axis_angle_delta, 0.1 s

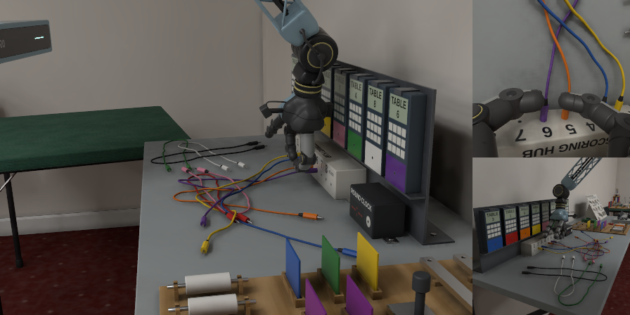R 783 52 49, -12 24 -96, -25 93 27, 16, tips 0 -21 157, 30 125 157, 0 19 160, -30 125 157. Base. Camera 704 -1193 411, -5 96 -27, 100 4 -3

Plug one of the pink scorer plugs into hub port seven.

position: -0.8 0.0 0.4; rotation: 0.00 0.00 -1.00 4.7; gripper: 2.0; thumb: 0.0 -0.3 0.0; index: 0.0 0.0 0.0; middle: 0.0 0.3 0.0; ring: 0.0 0.0 0.0
base: 0.0 0.0 0.0
